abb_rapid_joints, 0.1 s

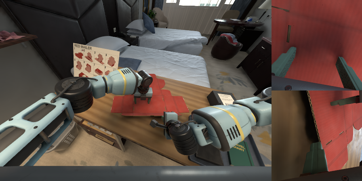R joints 109 39 -120 139 19 -89 23, 416 -157 56, 70 -1 -72, 72 0 70, 0. L joints 106 -4 -101 55 88 -76 61, 557 -44 15, 1 0 -100, 1 -100 0, 80. Torso joints 421. Base. Head 0 47. Camera 182 0 530, 69 0 -73, 0 -100 0
T_ROB_R: MoveAbsJ [108.6,38.7,-119.5,139.3,18.7,-89.2,23.3], vmax, fine, tool0;
T_ROB_R: g_MoveTo 0.0;
T_ROB_L: MoveAbsJ [105.9,-4.0,-101.4,55.0,88.3,-75.9,60.8], vmax, fine, tool0;
T_ROB_L: g_MoveTo 80.0;
Set_torso [421.4];
Set_base [0.0,0.0,0.0];
Set_head [0.0,46.9];

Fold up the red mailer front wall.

T_ROB_R: MoveAbsJ [110.2,39.3,-118.1,136.6,20.5,-85.9,21.2], vmax, fine, tool0;
T_ROB_L: MoveAbsJ [104.4,-4.6,-101.8,53.3,88.2,-74.8,59.4], vmax, fine, tool0;
Set_torso [420.4];
Set_base [-0.1,0.0,0.0];
